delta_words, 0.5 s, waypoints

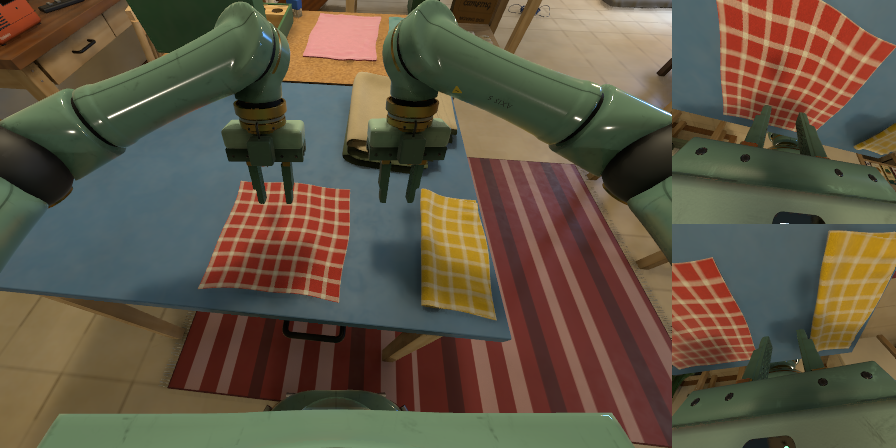R 105 351 286, 0 95 -31, 100 0 0, 36. L -104 353 285, 0 95 -31, 100 0 -1, 36. Base. Head 0 57. Camera 1229, 0 84 54, 100 0 0

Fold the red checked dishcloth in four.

R up 7 near 8 tipaway 1 L up 7 near 8 tipaway 1 open 1 B539590471
